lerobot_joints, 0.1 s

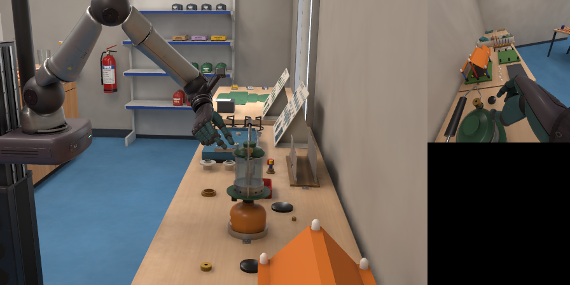R joints 18 45 43 101 90 -82 13, 600 -58 282, 66 -25 -71, -36 -93 0, 17, tips 15 24 124, 15 70 126, 6 43 74, -10 40 66, -22 39 60. Torso joints 763. Base. Camera 679 -1325 632, -9 96 -27, 100 9 0
{"j1.pos": 18.5, "j2.pos": 45.3, "j3.pos": 43.1, "j4.pos": 100.9, "j5.pos": 89.6, "j6.pos": -81.8, "j7.pos": 12.6, "grip.pos": 18, "thumb_x.pos": 15.0, "thumb_y.pos": 24.1, "thumb_z.pos": 124.4, "index_x.pos": 14.8, "index_y.pos": 69.8, "index_z.pos": 125.5, "middle_x.pos": 6.3, "middle_y.pos": 43.1, "middle_z.pos": 73.6, "ring_x.pos": -9.9, "ring_y.pos": 40.1, "ring_z.pos": 66.1, "little_x.pos": -21.6, "little_y.pos": 38.9, "little_z.pos": 59.8, "t1.pos": 762.9, "forward.pos": 0.0, "left.pos": 0.0, "turn_left.pos": 0.0}

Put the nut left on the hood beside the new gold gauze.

{"j1.pos": 17.7, "j2.pos": 49.1, "j3.pos": 41.2, "j4.pos": 92.9, "j5.pos": 88.8, "j6.pos": -81.5, "j7.pos": 8.5, "grip.pos": 18, "thumb_x.pos": 15.1, "thumb_y.pos": 23.4, "thumb_z.pos": 124.4, "index_x.pos": 14.7, "index_y.pos": 69.3, "index_z.pos": 125.5, "middle_x.pos": 6.2, "middle_y.pos": 43.3, "middle_z.pos": 73.6, "ring_x.pos": -10.0, "ring_y.pos": 40.1, "ring_z.pos": 65.6, "little_x.pos": -20.8, "little_y.pos": 39.7, "little_z.pos": 59.3, "t1.pos": 762.9, "forward.pos": 0.0, "left.pos": 0.0, "turn_left.pos": 0.0}
